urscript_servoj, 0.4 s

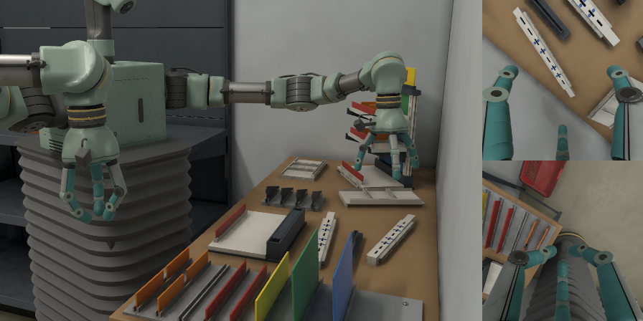R joints 121 59 -110 122 -108 104 6, 402 -283 960, 4 1 -100, -94 -35 -4, 22, tips 0 -20 146, 16 9 147, -16 9 147. L joints 86 43 -64 60 -150 127 153, 617 411 929, 11 -3 -99, -99 -9 -10, 142, tips 0 82 147, 71 -41 147, -71 -41 147. Torso joints 272. Base. Camera 1101 -732 1260, -62 74 -25, 76 65 0
servoj([2.1033, 1.0368, -1.9148, 2.1232, -1.8815, 1.8190, 0.1104]) # right
rq_move(215) # right
set_thumb([0.000, -0.020, 0.146]) # right
set_index([0.016, 0.009, 0.147]) # right
set_middle([-0.016, 0.009, 0.147]) # right
servoj([1.4953, 0.7483, -1.1198, 1.0413, -2.6238, 2.2192, 2.6749]) # left
rq_move(0) # left
set_thumb([0.000, 0.082, 0.147]) # left
set_index([0.071, -0.041, 0.147]) # left
set_middle([-0.071, -0.041, 0.147]) # left
set_torso([0.272])
set_base([0.000, 0.000, 0.0000])

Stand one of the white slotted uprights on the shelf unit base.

servoj([2.1145, 1.0314, -1.9043, 2.1526, -1.8785, 1.8276, 0.1430]) # right
set_thumb([0.000, -0.019, 0.146]) # right
set_index([0.017, 0.009, 0.146]) # right
set_middle([-0.017, 0.010, 0.146]) # right
servoj([1.4896, 0.7759, -1.1112, 1.0746, -2.6165, 2.2222, 2.6781]) # left
set_base([0.040, -0.047, 0.0056])
